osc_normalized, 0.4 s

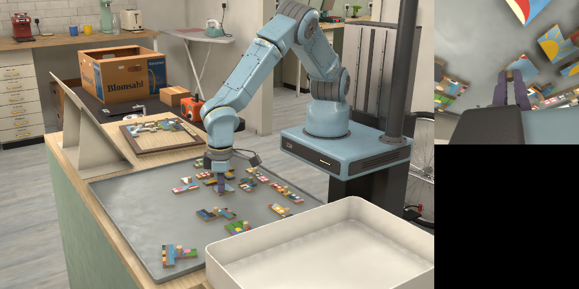R 602 188 888, 0 -1 -100, -56 -83 1, 11. Base. Camera 1134 1109 1417, -46 -81 -36, -86 50 -2

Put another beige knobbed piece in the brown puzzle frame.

[-0.003, -0.045, 0.181, 0.000, 0.001, 0.041, 1.00, 0.000, 0.000, 0.000]
